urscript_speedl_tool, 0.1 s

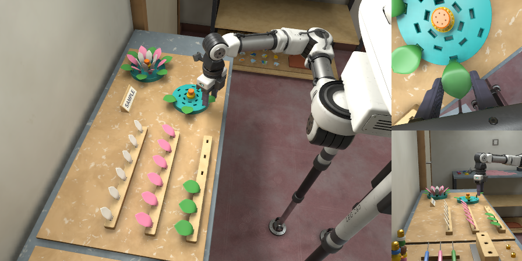R 81 775 794, 0 100 1, 63 -1 78, 41. Base. Camera 1652, 3 77 64, 100 -4 0

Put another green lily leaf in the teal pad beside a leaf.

speedl(in_tool([-0.002, -0.003, 0.004, 0.00, 0.00, 0.00]), a=5)
rq_move(166)
set_base([0.000, 0.000, 0.00])
